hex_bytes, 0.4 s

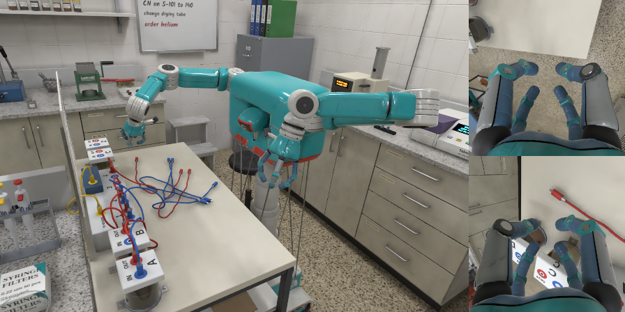R -412 518 1179, -32 83 46, -17 42 -89, 34, tips 0 -24 123, 24 0 123, 0 24 123, -24 0 123. L 118 405 682, -26 95 -16, 25 22 94, 34, tips 0 24 123, 23 0 123, 0 -24 123, -23 0 123. Base. Camera 649, 2 44 90, 100 -4 0

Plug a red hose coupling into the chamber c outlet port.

7F07C2A4199A810A6DBBB800800800800800800800800800800800800800800800800800800BA1800800800800800800800800800800800800800800800
